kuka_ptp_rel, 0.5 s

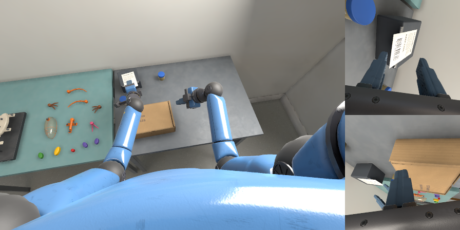R joints 6 3 96 37 -83 -98, 523 -126 134, 30 57 -76, -94 6 -33, 0. L joints -17 13 70 -44 -33 -37, 678 118 116, 85 13 -50, 50 8 87, 52. Torso joints 787. Base. Camera 90 -11 892, 43 -8 -90, -18 -98 0

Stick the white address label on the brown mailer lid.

R: PTP_REL {A1 -0.04, A2 -0.16, A3 0.28, A4 -0.03, A5 -0.03, A6 0.07}
L: PTP_REL {A1 1.75, A2 8.57, A3 -16.35, A4 -9.08, A5 6.20, A6 10.21}
